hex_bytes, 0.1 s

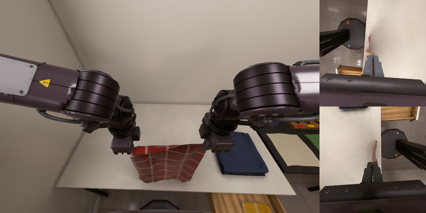R 169 394 185, 0 100 0, 0 0 -100, 2. L -108 407 185, 0 100 0, -1 0 100, 2. Base. Head 0 46. Camera 1646, 0 72 70, 100 0 0

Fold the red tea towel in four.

800800800800800800F7F800800800800800800F77800800800800800
